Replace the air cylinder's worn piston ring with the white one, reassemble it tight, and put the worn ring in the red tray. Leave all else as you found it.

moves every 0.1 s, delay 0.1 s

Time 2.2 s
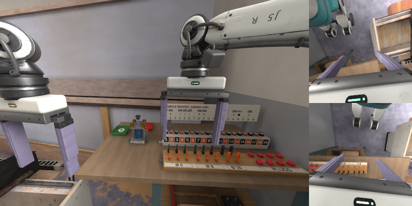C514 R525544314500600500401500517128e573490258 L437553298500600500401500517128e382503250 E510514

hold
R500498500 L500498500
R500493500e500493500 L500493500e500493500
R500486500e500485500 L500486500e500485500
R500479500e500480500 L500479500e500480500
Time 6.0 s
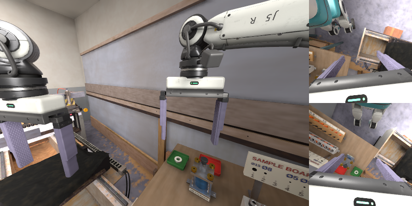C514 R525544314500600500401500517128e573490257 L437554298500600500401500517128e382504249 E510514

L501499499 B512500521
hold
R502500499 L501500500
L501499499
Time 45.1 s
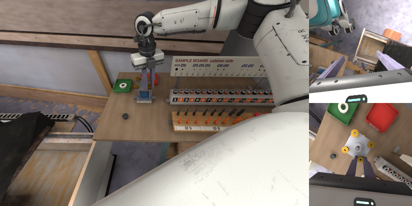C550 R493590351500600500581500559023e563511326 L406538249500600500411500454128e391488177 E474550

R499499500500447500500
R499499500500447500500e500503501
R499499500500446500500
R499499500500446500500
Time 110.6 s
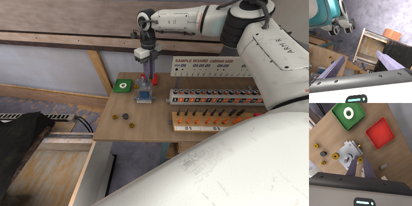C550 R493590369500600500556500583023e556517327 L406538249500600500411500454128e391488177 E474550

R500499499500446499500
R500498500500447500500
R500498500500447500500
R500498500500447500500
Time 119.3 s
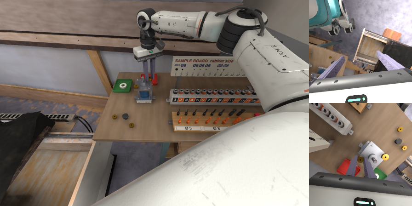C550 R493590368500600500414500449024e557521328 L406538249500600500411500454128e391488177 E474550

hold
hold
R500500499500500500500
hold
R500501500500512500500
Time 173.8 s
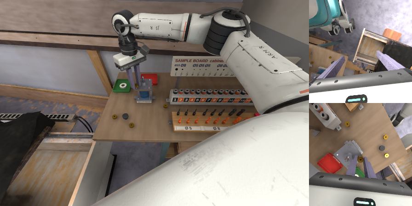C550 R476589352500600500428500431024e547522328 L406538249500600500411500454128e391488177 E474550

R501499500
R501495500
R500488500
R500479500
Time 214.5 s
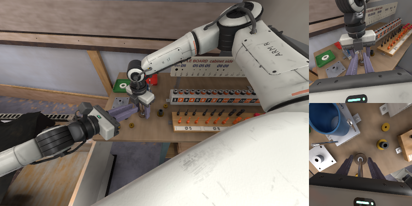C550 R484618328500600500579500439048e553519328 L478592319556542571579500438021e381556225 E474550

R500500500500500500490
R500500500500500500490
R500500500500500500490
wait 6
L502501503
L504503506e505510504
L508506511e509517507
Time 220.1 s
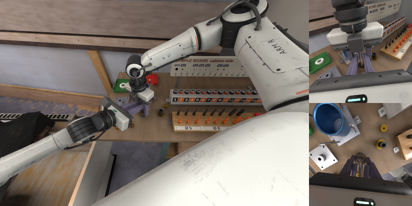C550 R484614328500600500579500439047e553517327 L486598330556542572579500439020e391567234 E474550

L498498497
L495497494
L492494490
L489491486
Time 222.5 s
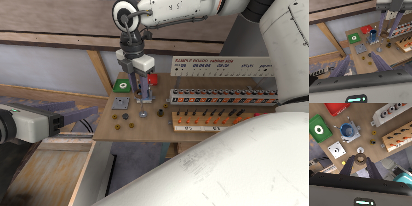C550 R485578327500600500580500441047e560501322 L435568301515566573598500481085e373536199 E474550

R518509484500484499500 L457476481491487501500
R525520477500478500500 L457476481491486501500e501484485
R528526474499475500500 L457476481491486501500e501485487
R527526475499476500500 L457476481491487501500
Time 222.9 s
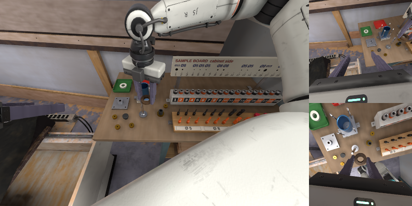C550 R495585318500600500595500468047e569504323 L416558292500576566600499501085e373530191 E474550

R520526481499482499500 L457476480491487500500
R513527489500489499500 L457477480491486499500
R506534495500495500500 L459477481492487499500
R502541498e494515506 L463479483493488499500
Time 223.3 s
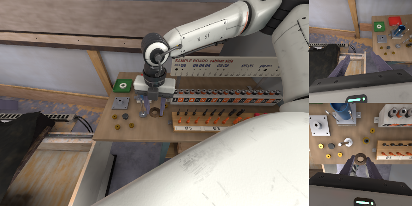C550 R502598313500600500599500486047e573510324 L398547283489583554598499520085e374526188 E474550

R500545500 L472484487494491499500
R499542500 L483490492496494500500
R500532500 L492496497498497500500
R500519500 L497499499
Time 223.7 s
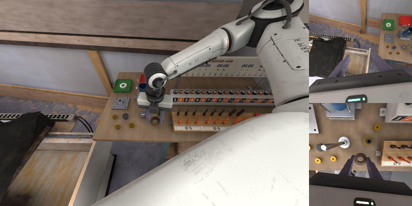C550 R502615312500600500599500486047e569518327 L389542279486587548595499530085e374525189 E474550

R500508500
R500503500 L500500500
hold
hold
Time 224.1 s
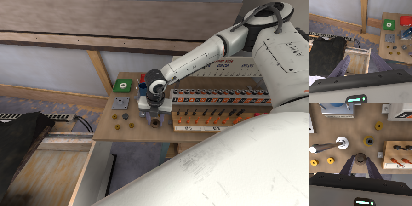C550 R502618313500600500599500486047e568519327 L389542279485587548595500530085e374525189 E474550

hold
hold
R500499500
R500499499
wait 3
R500503500
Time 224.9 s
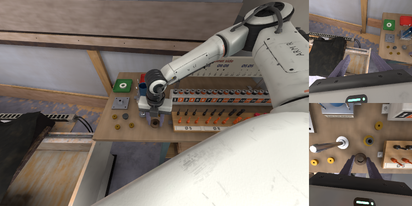C550 R502618312500600500599500486047e568519327 L389542279485587548595500530085e374525189 E474550

R500506500
R500508500
R500507500
R500504500
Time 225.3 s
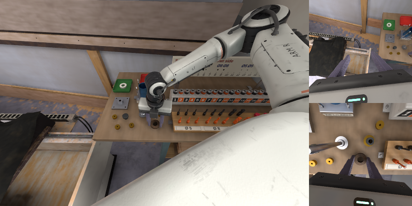C550 R502620312500600500599500486047e568521328 L389542279485587548595500530085e374525189 E474550

hold
hold
R500500501500500500514
hold
hold
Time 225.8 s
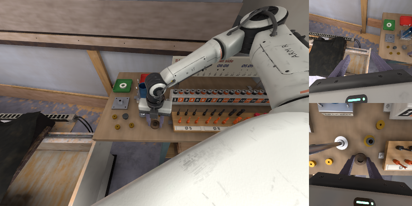C550 R502621312500600500599500486048e568521328 L389542279485587548595500530085e374525189 E474550

hold
hold
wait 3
R500495500
R500487500
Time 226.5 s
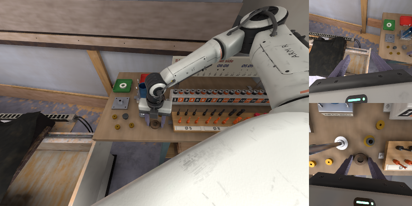C550 R502620312500600500599500486061e568520328 L389542279485587548595500530085e374525189 E474550

R500476500e504485496
R500468499
R500463499
R500462500
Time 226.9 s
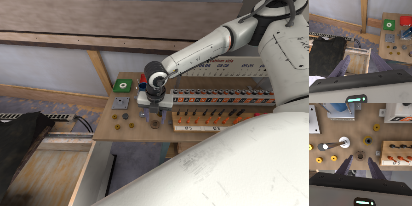C550 R502607312500600500599500486061e571513325 L389542279485587548595500530085e374525189 E474550

R500462500
R500462500
R500463500
R499467501500500500507e502484493
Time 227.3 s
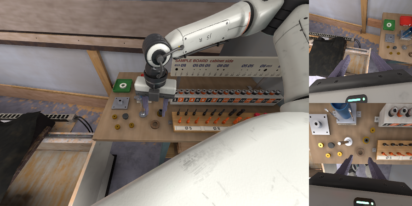C550 R502590312500600500599500486061e575507323 L389542279485587548595500530085e374525189 E474550

R495476507501497499500
R489485516503494499500
R480495529507490499500
R472501539509486500500
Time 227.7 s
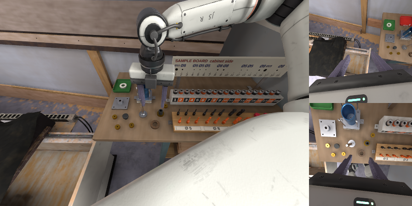C550 R497583320501600505600500495068e570503322 L389542279485587548595500530085e374525189 E474550

R468503545510483500500
R466503547511482501500
R465503548512482503500e477504503
R465502548512482503500e480504502
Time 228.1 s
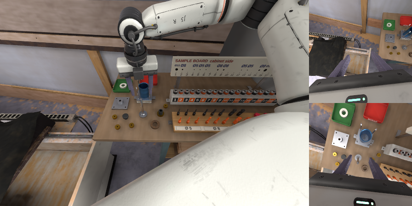C550 R482584339496598520598500521068e559505324 L389542279485587548595500530085e374525189 E474550

R465502548512482504500e482508503
R465503547511483505500e484512504
R464503547511483505500e485512503
R464502547511482506500
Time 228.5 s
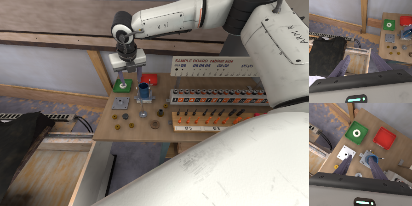C550 R466585359483593532589500546068e550509325 L389542279485587548595500530085e374525189 E474550

R463502547510482507500
R463501546510482507500
R465501544510483507500
R467502540508484508500
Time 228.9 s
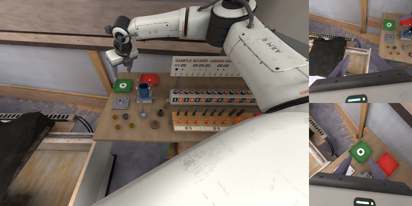C550 R450585379466586538574500568068e543518326 L389542279485587548595500530085e374525189 E474550

R475507530506488507500
R485513520504493504500
R492522510503496502500
R497531503
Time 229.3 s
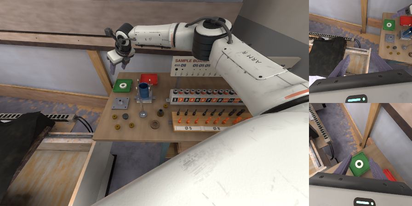C550 R443591388456582537564500577068e538527327 L389542279485587548595500530085e374525189 E474550

R500535500
R500533500
R500525500
R500516500
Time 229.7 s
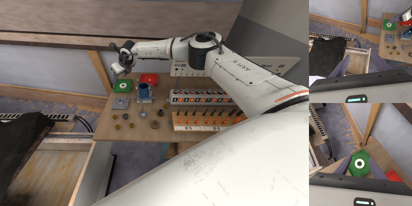C550 R443605388455581538564500577068e537534326 L389542279485587548595500530085e374525189 E474550

R500507500
hold
hold
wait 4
R501505500
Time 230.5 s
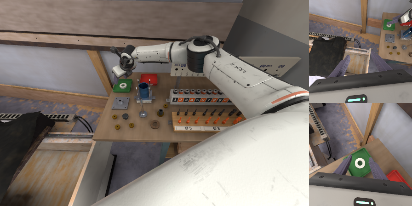C550 R442607388455581538564500577068e537535326 L389542279485587548595500530085e374525189 E474550

R502510500
R503516501
R502519501500500501500
R501518500
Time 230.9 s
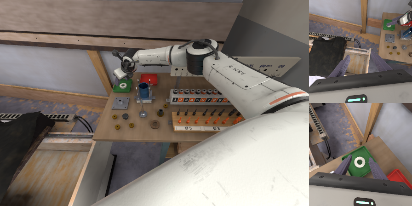C550 R443613388455581538564500577068e537539326 L389542279485587548595500530085e374525189 E474550

R500513500
R500509499
R500507499
hold
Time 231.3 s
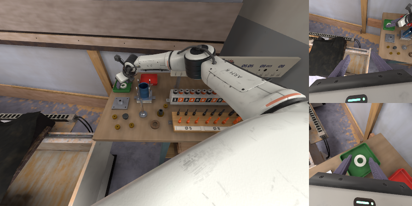C550 R444618388455581538564500577068e536541326 L389542279485587548595500530085e374525189 E474550

hold
R500500500500500500460
R500500500500500500460
R500500500500500500460
hold
R500500500500500500460
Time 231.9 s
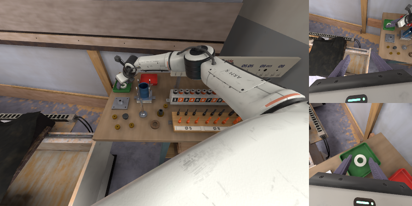C550 R444618388455581538564500577048e536542326 L389542279485587548595500530085e374525189 E474550

R500500500500500500490
R500500500500500500490
R500500500500500500490
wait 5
R500494500
R500487500
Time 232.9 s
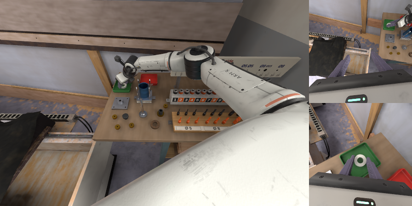C550 R444617388455581538564500577047e536541326 L389542279485587548595500530085e374525189 E474550

R500476501
R500468500
R500464500e503477501 Le500500501
R500463500
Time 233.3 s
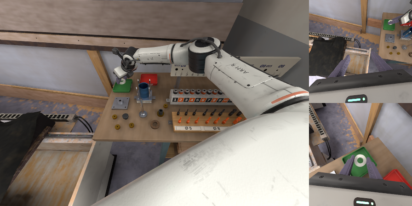C550 R443604388454581538564500577047e538534327 L389542279485587548595500530085e374525189 E474550

R500463500
R501466498499501500500
R505474493499504500500
R510482485500507499500
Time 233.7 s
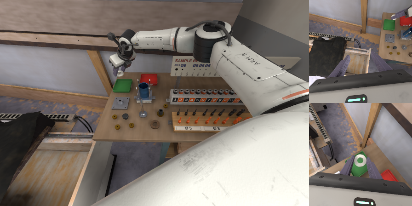C550 R444590387456581538566501575047e541525327 L389542279485587548595500530085e374525189 E474550

R519489472500513499500
R528492461500519500500
R532493454500522500500
R533493452499524500500
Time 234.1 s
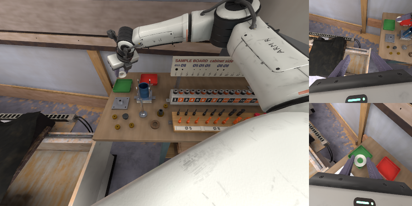C550 R455585371466580549583500556047e550513326 L389542279485587548595499530085e374525189 E474550

R533494452499524499500
R534494451499524499500e498480493
R533493450499524499500e492480492
R533493451499524499500e489482492
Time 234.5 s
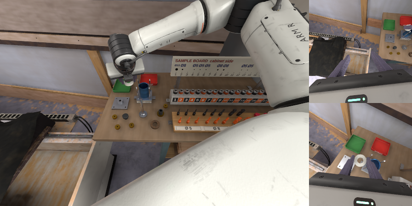C550 R470582350485581557597501524047e550505323 L389542279485587548595500530085e374525189 E474550

R532493452499523499500e487485492
R530494455499521499500e485487492
R523499465500516499500
R514503478500511499500
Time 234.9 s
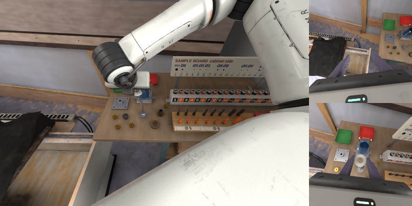C550 R483580332503580559600501494047e545499320 L389543279485587548595500530085e374525189 E474550

R507506489
R502507496
R500505499499500500500
hold
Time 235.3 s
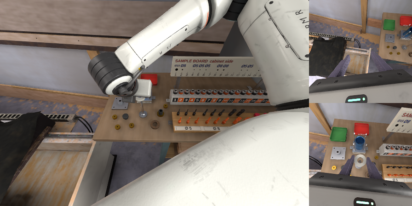C550 R485583329506581559599500489047e543500320 L389543279485587548595500530085e374525189 E474550

hold
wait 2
R500504501
R500510501
R500518500
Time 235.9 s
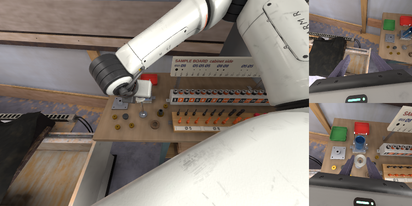C550 R484585329506581558599500490047e543501321 L389543279485587548595500530085e374525189 E474550

R500525499
R499528500
R499530500
R500530500e491515503
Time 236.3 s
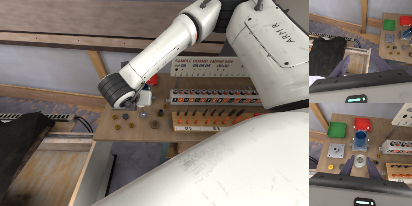C550 R484597329506581558599500489047e539508323 L389543279485587548595500530085e374525189 E474550

R500529500e490515502
R500528500e491516502
R500527500e492516502
R500523499
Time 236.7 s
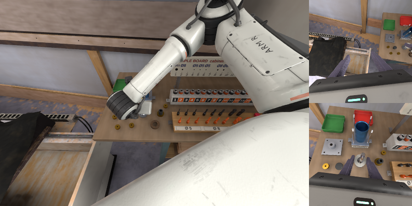C550 R484609329506581558599500489047e535515323 L389542279485587548595500530085e374525189 E474550

R500518500
R500512500
R500508500
R500506499
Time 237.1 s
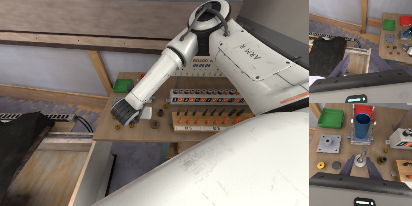C550 R484614330507581559599500489047e533519324 L389542279485587548595500530085e374525189 E474550

hold
hold
hold
R500503500
R500506500
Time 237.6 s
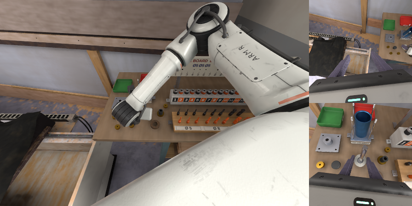C550 R485615329506581559599500489047e533519324 L389542279485587548595500530085e374525189 E474550

R500509500
R500512500
hold
R500510500
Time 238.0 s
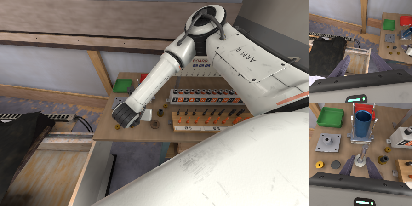C550 R484616330506580560599500489047e532520324 L389542279485586548595500530085e374525189 E474550

hold
hold
R500506500
R500502500
R500501500
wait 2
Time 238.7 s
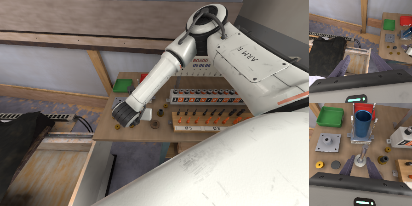C550 R484616329506581559599500489047e533520324 L389542279485587548595500530085e374525189 E474550

hold
R500501500500500500510
R500501500500500500509
hold
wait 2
